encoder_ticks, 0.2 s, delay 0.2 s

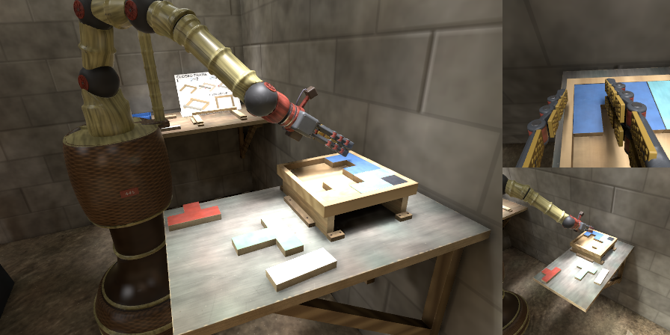R joints -31 20 66 43 82 39 67, 631 567 135, 15 82 -55, 98 -17 0, 53. Torso joints 183. Camera 1201 -7 411, -82 41 -40, 47 88 -6
1693,2273,2798,2539,2986,2493,2813,53,183

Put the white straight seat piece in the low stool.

1767,2295,2765,2538,2940,2564,2813,53,183
